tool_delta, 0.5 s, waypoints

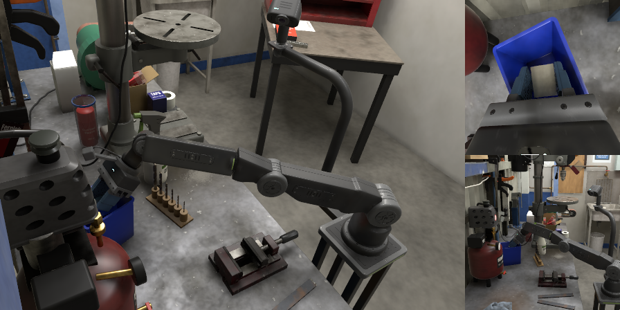R -255 699 658, -56 72 -41, -59 0 81, 40. Camera 839, 7 62 78, 99 -11 0

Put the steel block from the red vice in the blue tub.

R493501509499500501510
